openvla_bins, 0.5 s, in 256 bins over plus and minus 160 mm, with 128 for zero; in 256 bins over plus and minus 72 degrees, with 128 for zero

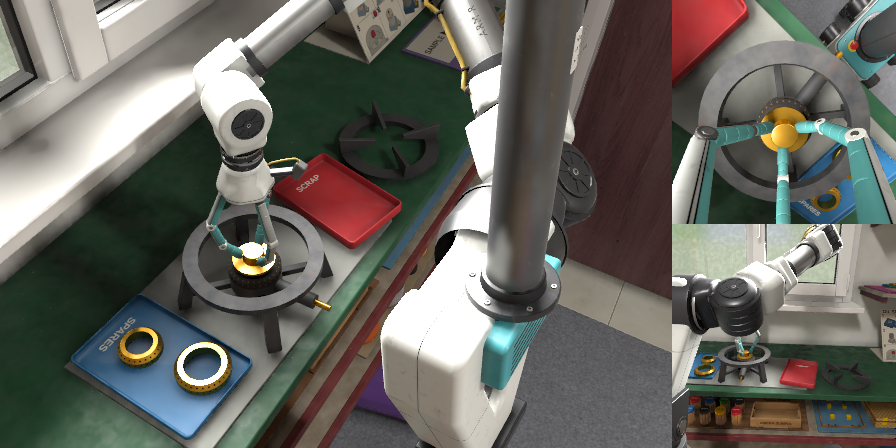R -137 45 1134, -2 69 73, -34 68 -65, 30, tips 0 -21 199, 19 12 199, -19 9 199. Base. Camera 966, 2 -68 -73

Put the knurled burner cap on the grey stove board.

129 128 128 130 58 53 23 128 124 129 133 130 130 123 131 130 128 128 128
